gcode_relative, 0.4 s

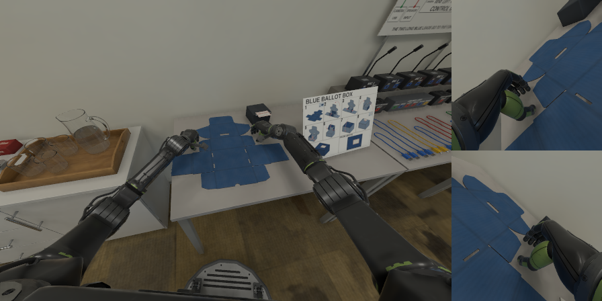R 740 -120 30, 32 16 -93, 82 44 36, 35, tips 15 22 125, 21 72 125, 4 72 126, -12 72 122, -27 74 110. L 664 197 25, 34 0 -94, -94 3 -34, 35, tips 15 -22 124, 21 -72 125, 4 -72 125, -12 -72 122, -27 -75 109. Base. Head 3 46. Camera 104 5 572, 69 4 -72, 6 -100 0

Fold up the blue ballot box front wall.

T1 G91 G1 X-1.3 Y-0.1 Z-3.9 A0.0 B0.0 C0.0 S35.1
T2 G91 G1 X-0.4 Y-1.1 Z-3.4 A0.0 B0.0 C0.0 S35.9
T2 M100 (thumb) 0.3 1.3 0.6
